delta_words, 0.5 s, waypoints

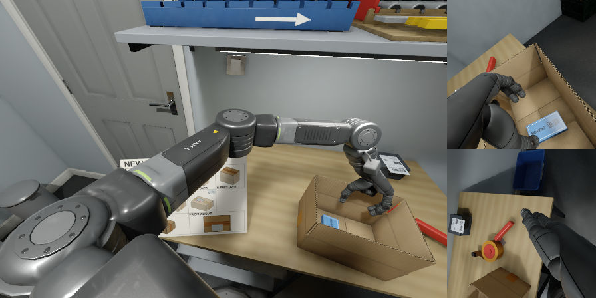R 712 338 -6, -41 38 83, 69 72 1, 30, tips 55 104 74, 27 144 97, 4 153 102, -18 145 97, -40 122 85. L 390 451 253, -15 98 -14, -92 -8 39, 63, tips 15 -7 124, 24 -86 125, 6 -85 125, -10 -40 66, -22 -39 59. Base. Head 37 42. Camera 661, 0 67 74, 100 0 0

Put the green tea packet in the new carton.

R left 1 close 1t500500500i500500500r500499500l500499501 L left 118 up 21 away 93 tipaway 3 ccw 24 tipleft 1 open 1t500501500i500500500m500500500l500500500 B500500500 E499500
